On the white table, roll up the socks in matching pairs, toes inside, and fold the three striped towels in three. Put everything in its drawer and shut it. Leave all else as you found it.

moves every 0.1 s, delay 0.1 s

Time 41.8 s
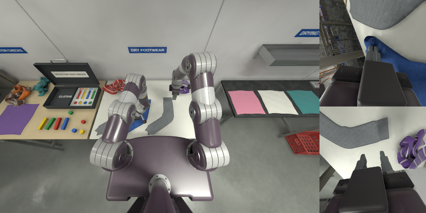C560 R524676376500600500505500600042e531565332 L430702327436561454549579536003e465599343 E500560

hold
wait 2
L498499498500500500507
L497498497500500500517
L497496497
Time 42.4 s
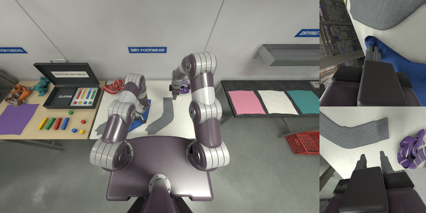C560 R524676376500600500505500600042e531565332 L429702326436561453549579536019e465599344 E500560

L500494499501500499506
L508489505504500495500
L515485510507500491506
L511486507508500488500
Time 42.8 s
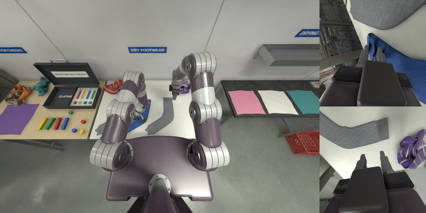C560 R525676376500600500505500600042e531565332 L432698328440568457555574540031e465591342 E500560

L504490502508500487506
L500493499509500487500
L498494498509500488507
L498494497509500488500
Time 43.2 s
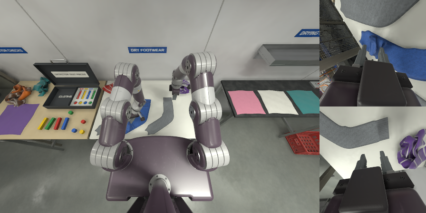C560 R524676376500600500505500600042e531565332 L432695329454582467567557548044e459579339 E500560

L498495498509499487506
L498497497509499487500
L498498497509500487505
L497498497509500487500
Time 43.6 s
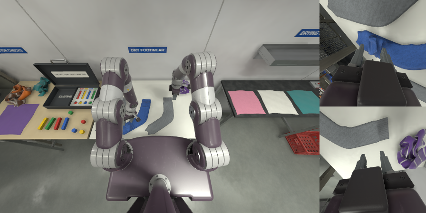C560 R524676376500600500505500600042e531565332 L432694329470593479575536555055e449571336 E500560

L496499496510500486505
L496500495510500485500
L495501493510500485505
L493501492510500486500
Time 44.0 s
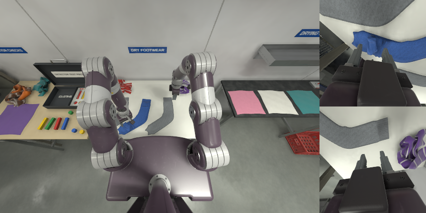C560 R525676376500600500505500600042e532565332 L430694328491599493580511558065e436568326 E500560

L492502490510500486505
L492503490510500485500
Re501501501 L493504490509500486500e481512457
L496503493506500492500e489509474
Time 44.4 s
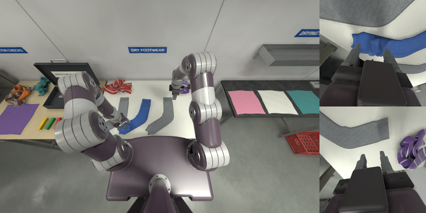C560 R525676376500600500505500600042e532565332 L426696325512599508580486558070e426571308 E500560

Le496504492
hold
hold
hold
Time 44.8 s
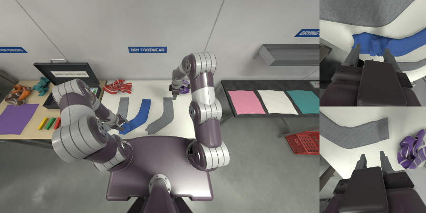C560 R525676376500600500505500600042e532565332 L426696324514599510580483558070e425571305 E500560

hold
hold
L501499498
hold
hold
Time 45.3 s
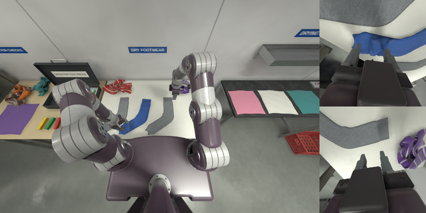C560 R525675376500600500505500600042e532565332 L426696324514599510580483558070e425571305 E500560

hold
L489505490499500501488
L479512482498500503476
L479516482497500504500
L485516488497500505500
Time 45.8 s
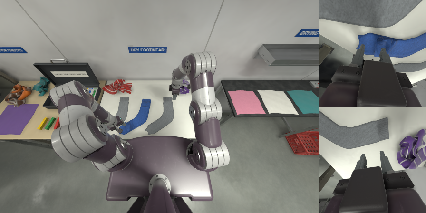C560 R525675376500600500505500600042e532565332 L420699320512599508580486558046e421575304 E500560

L493518493497500505500
L498517497498500504500
L501510499499500503500
L501503499
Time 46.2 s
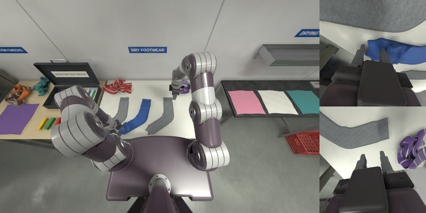C560 R525675376500600500505500600042e532565332 L417706317506600504581493559046e421580306 E500560

L501502499500500500500
hold
L501501499
hold
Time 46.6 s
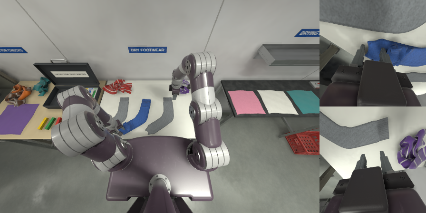C560 R525675376500600500505500600042e532565332 L417706317505600504581494559046e421580306 E500560

L501501499500500499492
R500499499 L501501499501500499500
L501501500501500498492
L500501500501500498500
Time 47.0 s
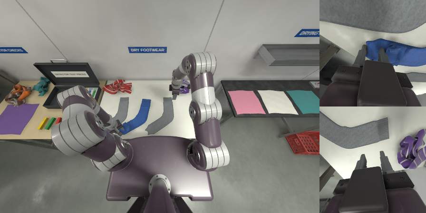C560 R524675377500600500505500600042e531565332 L417706317505600504581493559030e421581306 E500560

L500501500501500498492
hold
L501501500502500498493
hold
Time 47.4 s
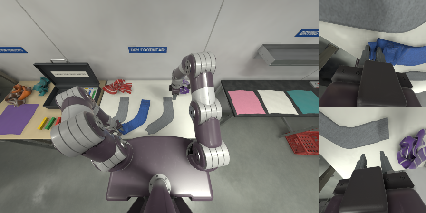C560 R524675377500600500505500600042e531565332 L417706318507600505581491559015e420581305 E500560

L500501500501500499494
L500501500501500498500
L500501500501500498495
L500501499501500499500
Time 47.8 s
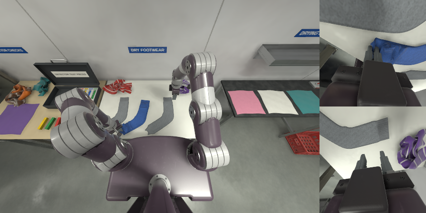C560 R524675377500600500505500600042e531565332 L417706318510599507580488558004e419581304 E500560

L500501499501500499500
hold
hold
hold
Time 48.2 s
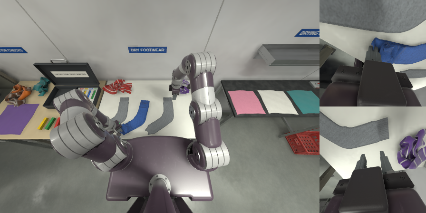C560 R524675376500600500505500600042e531565332 L417706318511599508580486558004e419581303 E500560

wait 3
L500497499497500504500
L501493500494500509500
L501492500493500511500
L502492500493500510500
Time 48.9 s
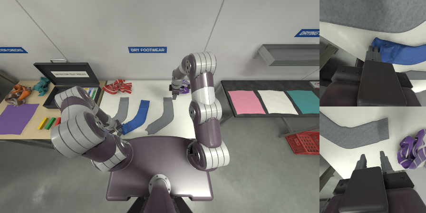C560 R525675376500600500505500600042e532565332 L418705318503600503581496559004e422578309 E500560

L502492500492500510500
L502493501492500511500
L502495501492500511500
L503495501492500511500
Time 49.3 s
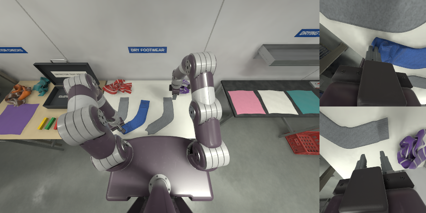C560 R524675376500600500505500600042e532565332 L418702318488599492580514558004e427576322 E500560

L504495502492500512500
L505495503492500512500
L506496503491500512500
L506497503491500512500
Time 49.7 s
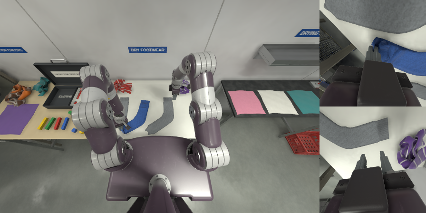C560 R524675376500600500505500600042e531565332 L419700320472594480576534556004e438577334 E500560

L506498503492501512500
L506498503492501511500
L507499503492500511500
L506500503492500511500
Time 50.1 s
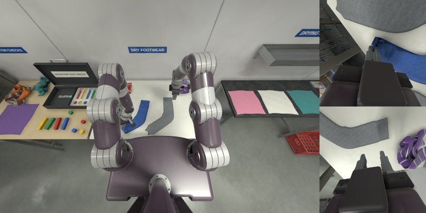C560 R524675376500600500505500600042e531565332 L422699321457585469569553549004e449582339 E500560

L506502503492500512500
L506502504492500511500
L506503504493500511500
L506503504493500511500
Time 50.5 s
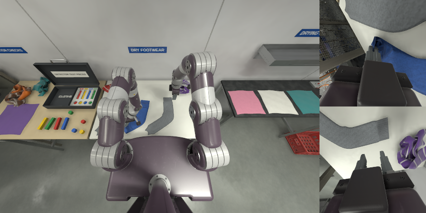C560 R524675376500600500505500600042e531565332 L425700323444572459559569542004e458591342 E500560

L507504504492500511500
L507505504493500510500
L504504501496501507500
hold
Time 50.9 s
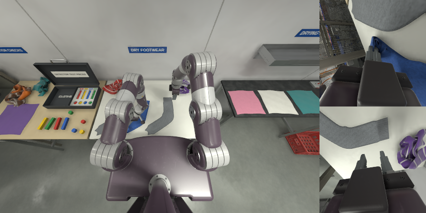C560 R524675376500600500505500600042e531564332 L427702325434558452547581534004e465601343 E500560

L500499499500500500500
hold
hold
hold
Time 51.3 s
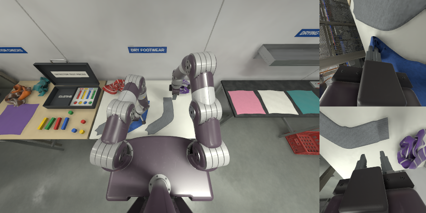C560 R524675376500600500505500600042e531565332 L428702325434557452546582534004e465601343 E500560

hold
L499500500
hold
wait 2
L499498498500500500510
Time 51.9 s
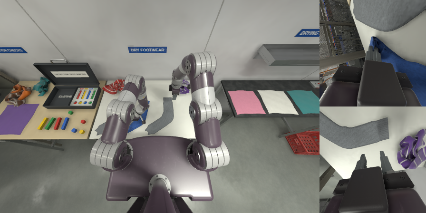C560 R524675376500600500505500600042e531565332 L427702325434557452546582534004e465601343 E500560

L497497497500500500517
L497496497
L500496500500500500506
L511492507502500498500
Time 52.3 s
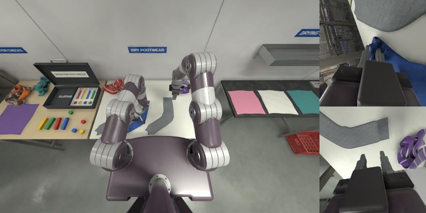C560 R524675376500600500505500600042e531565332 L426700325434557452546582534025e464599343 E500560

L521489514504500495506
L518488511506500491500
L509490505508500488507
L502492501509500487500
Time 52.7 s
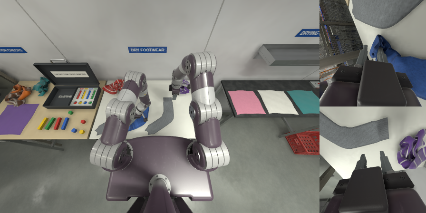C560 R524676376500600500505500600042e531565332 L433696329439566456554575539038e465589341 E500560

L501493500509499487506
L501494501509500487500
L501495500509500487506
L501496499509500487500
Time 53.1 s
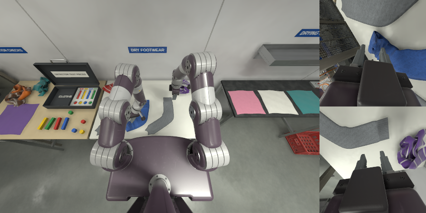C560 R524675376500600500505500600042e531565332 L434694330453582467566558548050e459578338 E500560

L500497499510499487505
L499499499510499487500
L498499498510500486505
L498499497509500486500
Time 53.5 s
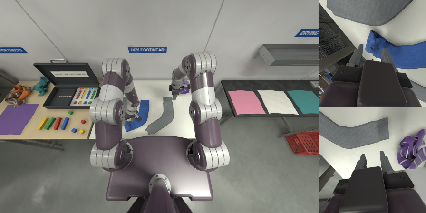C560 R524675376500600500505500600042e531565332 L433693330470593479575537555060e450570334 E500560

L497500496509500486505
L496501495510500487500
L494501493510500487505
L494501493509500486500
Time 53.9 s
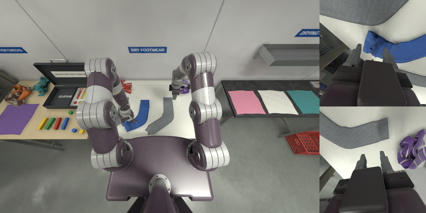C560 R524676376500600500505500600042e531565332 L432694329489599493580513558070e438568324 E500560

L493502492509500486505
L492503492510500487500
L492503492509500488500
L496501494506500492500
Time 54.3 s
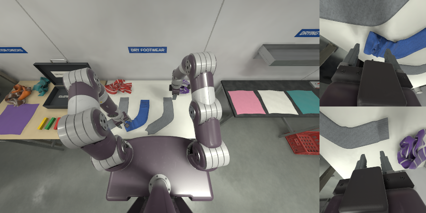C560 R524675376500600500505500600042e532565332 L429695326509599507581488558075e427570311 E500560

L499500497
hold
hold
hold
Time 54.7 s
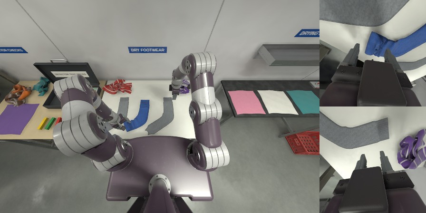C560 R524675376500600500505500600042e532565332 L428696326514598510580482557075e425571310 E500560

L500504499500503500485
L500509499500507499469
L501511499501509499500
L501511499501508499468
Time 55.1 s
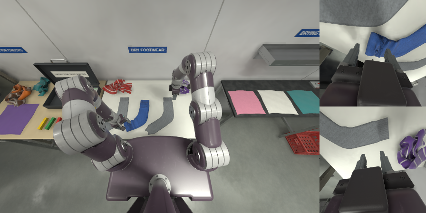C560 R524675376500600500505500600042e532565332 L428698326516598509583482552075e424574311 E500560

L501510499500505500500
L501510499500502500486
L501511500
L502510500
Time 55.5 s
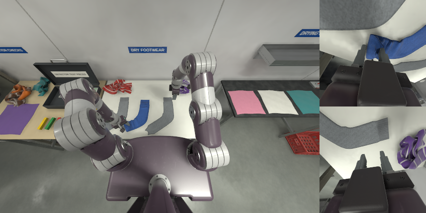C560 R524675376500600500505500600042e532565332 L428703326517598509586481547041e423579312 E500560

L502506499
hold
hold
L502500499501500499495
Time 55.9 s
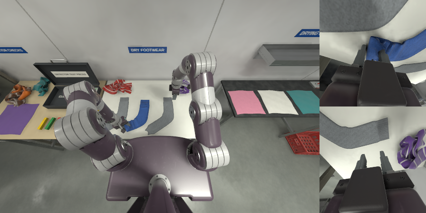C560 R524675376500600500505500600042e531565332 L428705326517598509586481547041e423580312 E500560

L503500500502500497489
L504500501502500496500
L504499501502500496493
L504500501502500496500
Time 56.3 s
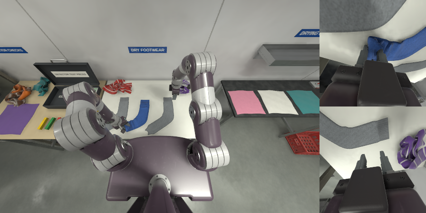C560 R524675376500600500505500600042e532565332 L429705327520597511586477546023e422581311 E500560

L503499500502500496492
L504499501503500494500
L504499501504500493493
L503499501504500492500
